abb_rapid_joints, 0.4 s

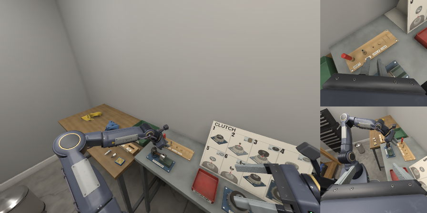R joints -45 -9 -28 107 33 73 109, 310 -57 1226, -3 84 -54, 98 -8 -17, 110. L joints 73 40 80 108 120 -39 -18, 522 279 997, 56 -29 -78, -65 -74 -19, 20. Torso joints 510. Base. Camera 50 48 1553, 76 46 -46, 52 -86 0
T_ROB_R: MoveAbsJ [-44.8,-9.2,-27.8,107.3,33.0,73.4,109.4], vmax, fine, tool0;
T_ROB_R: g_MoveTo 110.0;
T_ROB_L: MoveAbsJ [72.5,39.6,80.0,108.3,119.5,-38.9,-18.0], vmax, fine, tool0;
T_ROB_L: g_MoveTo 20.3;
Set_torso [510.0];
Set_base [0.0,0.0,0.0];

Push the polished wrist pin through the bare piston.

T_ROB_R: MoveAbsJ [-44.8,-9.2,-27.8,107.2,33.0,73.5,109.5], vmax, fine, tool0;
T_ROB_L: MoveAbsJ [61.9,30.0,62.3,112.5,101.4,-21.7,18.9], vmax, fine, tool0;
